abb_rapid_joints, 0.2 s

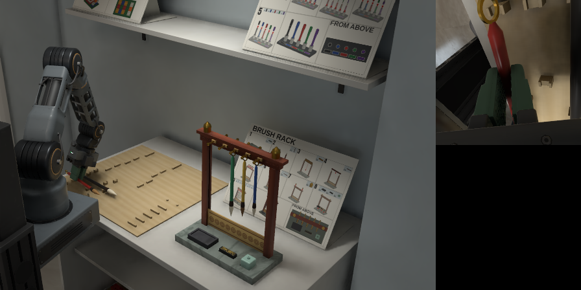R joints -17 39 116 20 47 -68, 366 140 60, -41 14 -90, 84 -34 -43, 10. Torso joints 496. Base. Camera -915 -1003 986, 82 37 -43, 42 -91 2
MoveAbsJ [-16.5,39.1,116.3,19.7,47.4,-68.3], vmax, fine, tool0;
g_MoveTo 10.2;
Set_torso [496.4];
Set_base [0.0,0.0,0.0];

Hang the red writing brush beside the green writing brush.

MoveAbsJ [-10.5,34.8,119.4,17.5,46.7,-62.9], vmax, fine, tool0;
g_MoveTo 0.2;
